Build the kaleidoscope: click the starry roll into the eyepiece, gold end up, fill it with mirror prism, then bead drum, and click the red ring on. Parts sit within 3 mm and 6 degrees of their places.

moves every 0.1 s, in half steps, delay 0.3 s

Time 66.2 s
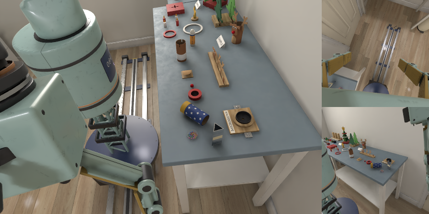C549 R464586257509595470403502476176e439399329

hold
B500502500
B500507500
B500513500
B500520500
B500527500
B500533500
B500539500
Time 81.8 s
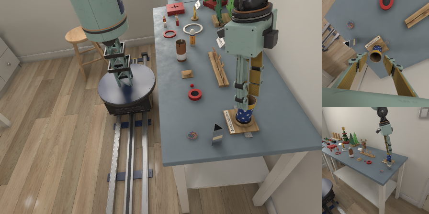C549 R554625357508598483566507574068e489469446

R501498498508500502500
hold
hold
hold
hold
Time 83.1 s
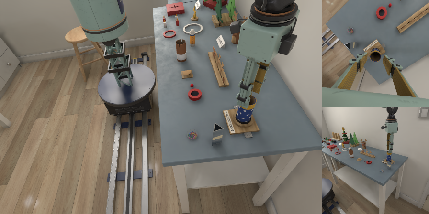C549 R554622356500600500567500574065e491484440

hold
R500504500
R500510500
R500518500
R500522500
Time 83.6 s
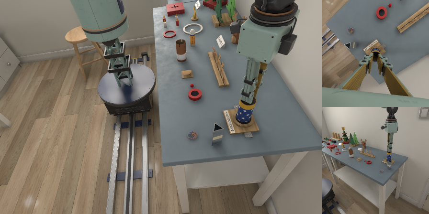C549 R554622356500600500567500574020e491484440

R500524500
R500530500
R500538500
R500542500
R500544500
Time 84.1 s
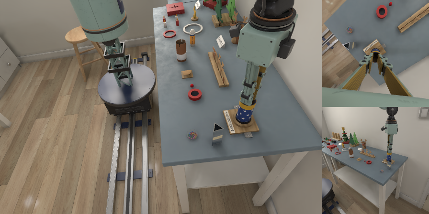C549 R554625356500600500567500574019e491486440

hold
hold
R499518502
R499494502
R496482498496502500500
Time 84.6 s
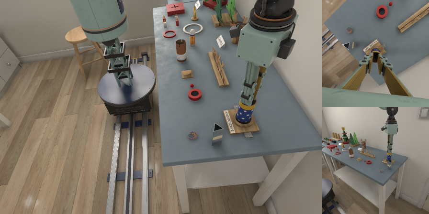C549 R554625356500600500567500574019e491487439

R491476495490502501500
R481476489480502503500
R469480481471502503500
R456482476464500499500
R449486472464498494500
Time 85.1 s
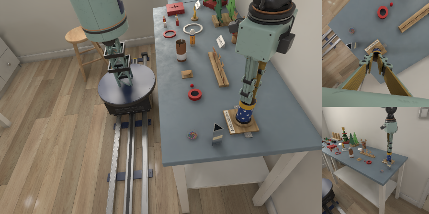C549 R553621355499600495568504573019e490482441

R446490470467498489500
R443496467470496484500
R444502469475494479500
R446504470479494475500
R450506475487494470500
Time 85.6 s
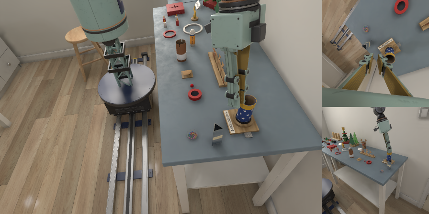C549 R540618348506594466569521570020e485461447

R453510477492494468500
R458510477496492466500
R465514485499492465500
R474510493502492471500
R485506494503494479500
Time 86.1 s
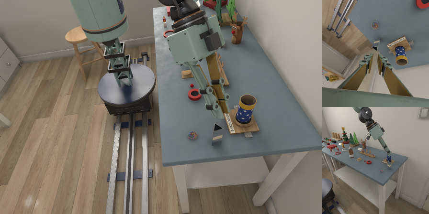C549 R527619340531583453569514571019e469454441

hold
R497502496500500496500
hold
hold
hold
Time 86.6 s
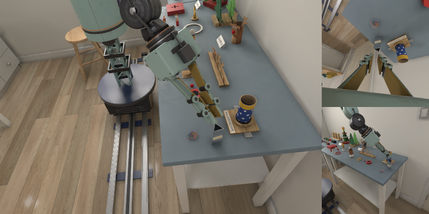C549 R522621338548576456567500574019e456457433

hold
R500506500500502500536
R503514499500504500500
R505522498500506500500
R506528497500510500500
R507536495
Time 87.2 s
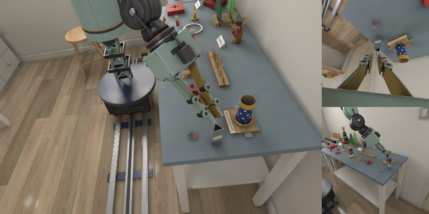C549 R522622338548575455568500573019e456458433

R506538494499506502500
R503532495
R503520499
R500508500
R500502500
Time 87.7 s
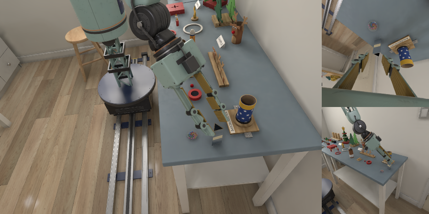C549 R524630337545576453572500569055e460464431

hold
hold
R500500500500500500472
hold
hold
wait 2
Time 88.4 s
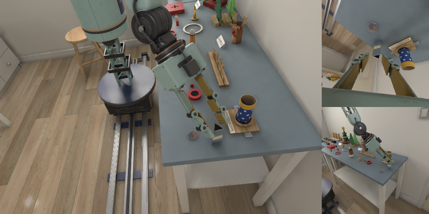C549 R524632337545576452573500569056e461466430

hold
R501490503500500500496
R501472503499500497500
R506446506497500496500
R515420510497500494500
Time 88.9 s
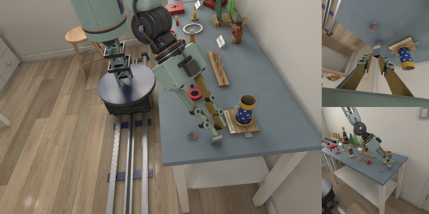C549 R524632337545576452573500569029e461466430

R525408521497498494500
R533408527497496494500
R544418536497496494500
R556428544497494494500
R564446553498492492500
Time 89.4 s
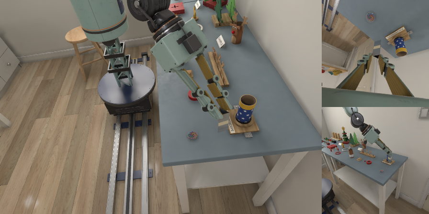C549 R528613340549572450572499569029e460454437

R570470556500492491500
R562490550502492492500
R544506536503494495500
R525512521
hold
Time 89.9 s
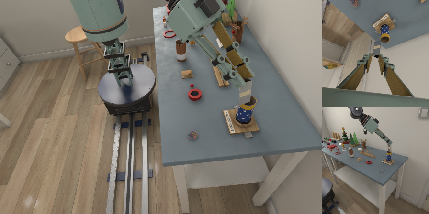C549 R544599353555568451569496573029e465442448

R501502503501498498500
R498498499
hold
hold
R500512500
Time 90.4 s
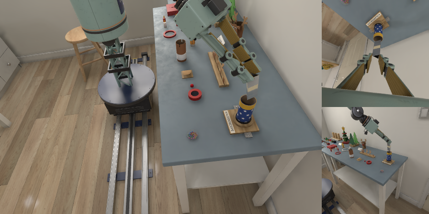C549 R549600357557567453567494574029e468443449

R500522500498500499500
R501524498
R498518499
hold
R497502501
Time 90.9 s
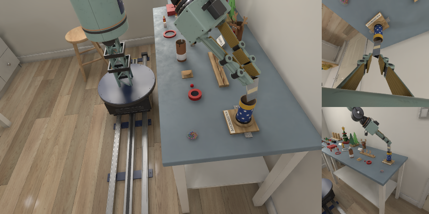C549 R549603357558567453567494574029e468445448

R495500502
R492502502
R497504501501500503500
R505508498502500508500
R515518497503500515500
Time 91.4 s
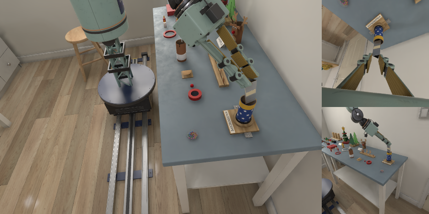C549 R548605357558567453567494574029e469446447

R518526496503502520500
R515538497503502515500
R510548499501502510500
R505554498
R503550499
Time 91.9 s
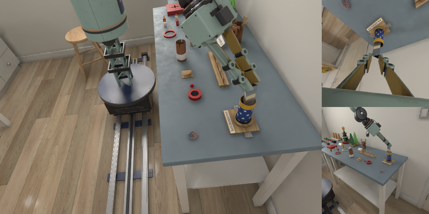C549 R551610357551574455567499574029e472448448

R499534497
R498520499
R500506500
hold
hold
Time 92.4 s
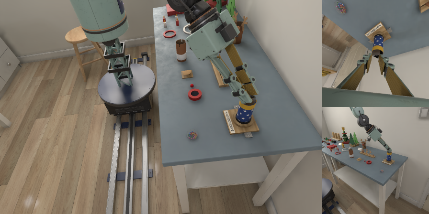C549 R552622356548575455568501574029e477457445

R500500500
R500500500500500500535
hold
hold
hold
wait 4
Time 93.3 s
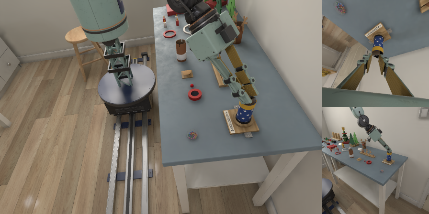C549 R552622356548575455568501574029e477457445

hold
hold
R497498501
R489490499
R478480495500502500500
R448482490501506498500
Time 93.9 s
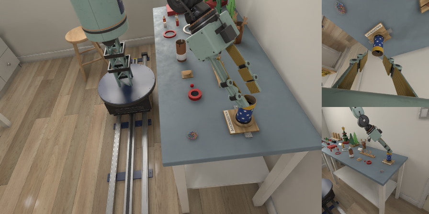C549 R552622356548575455568501574064e477457445

R420492484501508498500
R402510479501510498500
R400528479500512500500
R402542479502512501500
R407550479502512501500
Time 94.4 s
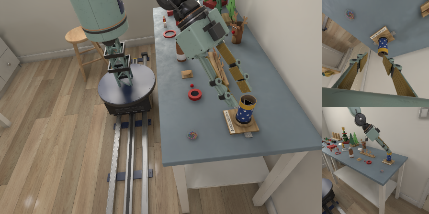C549 R541619354547575453570501571064e471453444

R410558481502512501500
R418560483501512503500
R439552487
R459540491501506503500
R481520497
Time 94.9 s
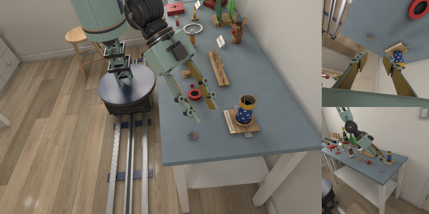C549 R515630349542575449577499563064e459458434

hold
R500498500499502502500
hold
hold
R504514497
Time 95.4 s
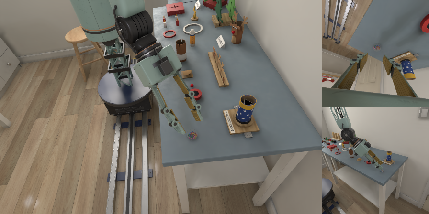C549 R505639347540575448580499560064e455464429

R507530495
R508544493
R508546493
R505534498
R503518499
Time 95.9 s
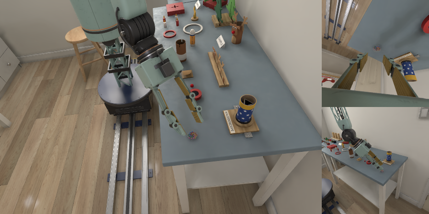C549 R506642346539576448580500559064e457467428

hold
hold
R500500500
hold
R500500500500500500473
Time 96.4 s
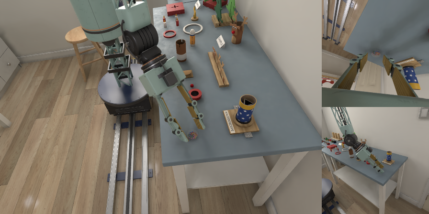C549 R507649345539575447580500560064e458474426

hold
R500500500
hold
hold
R500500500500500500496
hold
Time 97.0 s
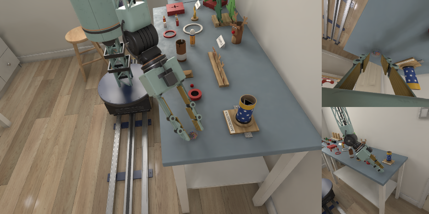C549 R507649345539575447580500559041e458474426

hold
R500498500
R502482501
R506462501498498499500
R518438505496498498500
R532422508495496497500
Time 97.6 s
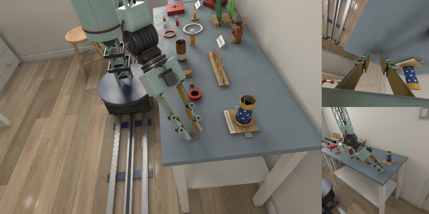C549 R507649345539575447580500559039e458474426

R550416513495494497500
R562424516494492494500
R574438520494492494500
R582448522494490494500
R588460523494488494500
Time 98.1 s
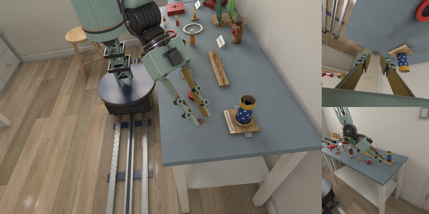C549 R514632347542572445579501562039e460461432

R594468524494488494500
R596478525495488493500
R591488525495488493500
R569498519497490494500
R547502514498494495500
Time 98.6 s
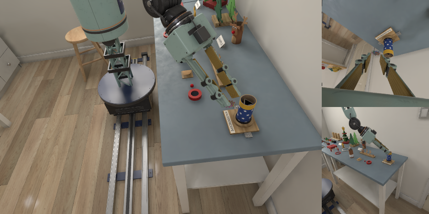C549 R539618354550568446572501569039e469454442

R522502505
R506500501
hold
R498500499500498500500
hold
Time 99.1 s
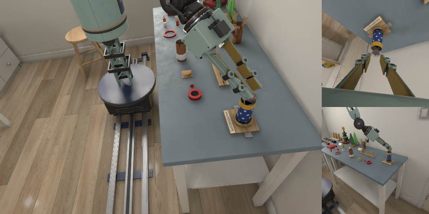C549 R553618357555565447569500573039e477457445

R500500500
R499502502
R499510502
R499518502498500499500
R500518500
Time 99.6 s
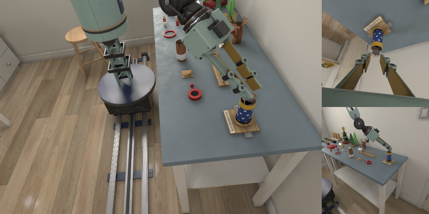C549 R553618357556565448568500573039e477457445

R500514500
R497508501
R496502503
R495500504
R495502504502500501500
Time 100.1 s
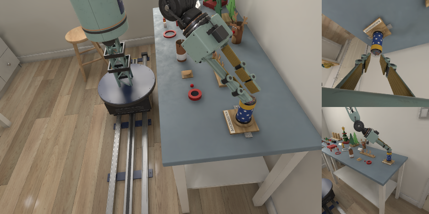C549 R552621358556564448568500573039e477460443

R499504502504500505500
R503504499509500509500
R507504495515500515500
R508504493517500519500
R504500493511502513500
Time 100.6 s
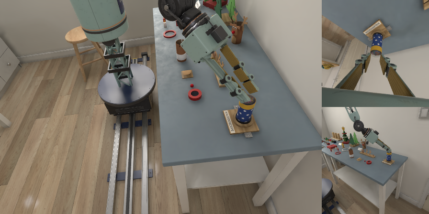C549 R551622358556565448568500573039e477460443

R499498497503502506500
R500498500
hold
hold
R500500500
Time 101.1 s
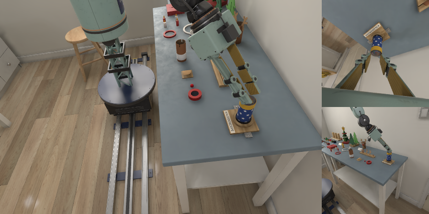C549 R553622357547576455568500573039e478457445

R500500500500500500539
hold
R500500500
hold
hold
hold
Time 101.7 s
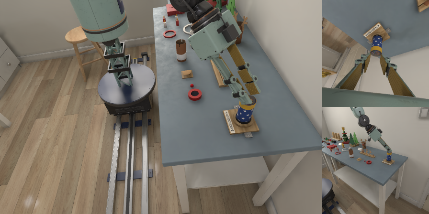C549 R553623357547576455568501573047e478457445

R496496503
R491490509
R477488522502500501500
R456494542504500502500
R439504558505502503500
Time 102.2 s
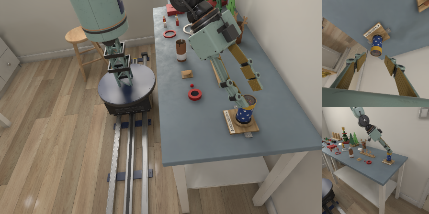C549 R553622357547576455568501573078e478457446

R429514564507502504500
R428522565507502504500
R428530565508502507500
R432536566510502507500
R432538566509502509500
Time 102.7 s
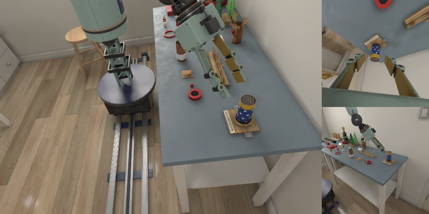C549 R540622369546577456569500572078e474449448

R432542563509502509500
R438548560507502508500
R446548548507502508500
R463538534
R480524521504500505500
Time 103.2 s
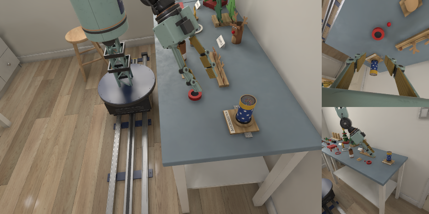C549 R521631386541582459571500571078e470448447

hold
R500502500
hold
hold
hold
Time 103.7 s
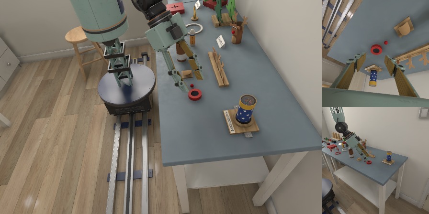C549 R512639395537584462571500570078e470451444

R504514497
R508532493
R512548491
R511550492
R506536494
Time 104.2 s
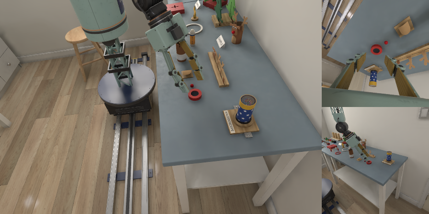C549 R513640394537585462571500570078e471452444

R501518498
R500504500
hold
hold
hold
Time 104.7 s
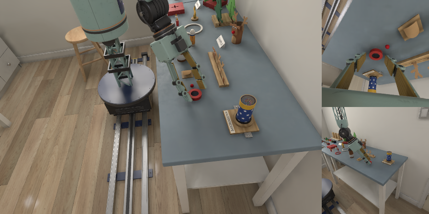C549 R515650392537585462571500570078e474462440

R500500500500500500460
R500500500500500500460
R500500500500500500460
R500500500500500500460
R500500500500500500460
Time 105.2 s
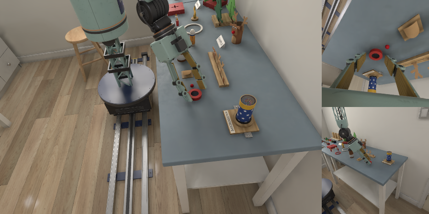C549 R515650392537585462571500570078e474462440

R500500500500500500490
R500500500500500500490
R500500500500500500490
R501490498
R502470496502498496500
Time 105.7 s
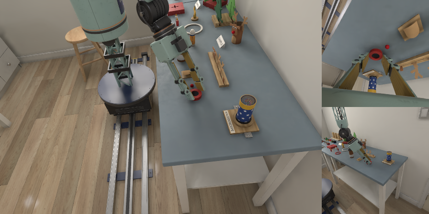C549 R515650392537585462571500570053e474462440

R509444491502494492500
R522420480501488489500
R536414467500484487500
R548418453500484487500
R558430443498484487500
R567442436495482488500
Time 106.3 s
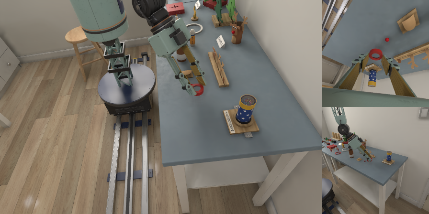C549 R517639390542583463569497573053e469454442

R571452432492480489500
R575464429491480491500
R576474428491480495500
R577484426489480499500
R564492437491482500500
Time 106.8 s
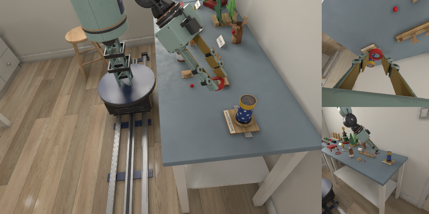C549 R533621375554578470556493583053e464448443

R546498457493486501500
R527500476494492499500
hold
R504500497
hold
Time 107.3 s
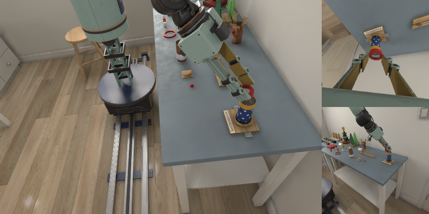C549 R550618358558578476540499592053e467456439

hold
hold
R500510500
R500522500
R500522500
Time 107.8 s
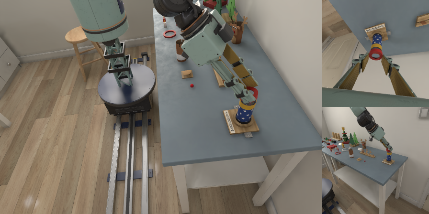C549 R552618357559576475539500592053e468458439

R500514500
R500506500
R503504499
R505502498
R506502497
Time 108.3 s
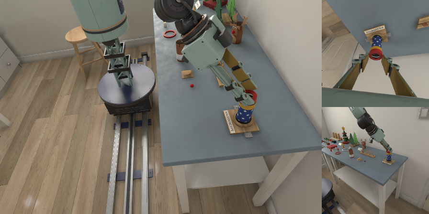C549 R552622357559576475539500592053e468460437

R508504498502500505500
R505506498504500509500
R503508499506500515500
R500508500505500516500
R500510500506500515500
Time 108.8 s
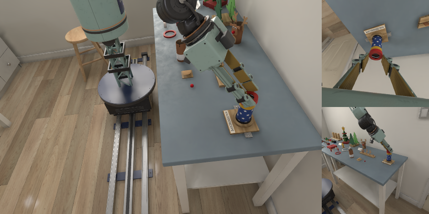C549 R553623356558577475539500592053e470462437

R499516497502502508500
R499522497
R499526502
R499532502
hold
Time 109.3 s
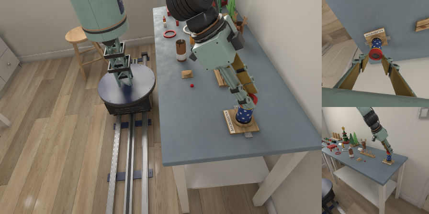C549 R553625356550584479539500592053e473463438

hold
R499530502503500504510
hold
hold
hold
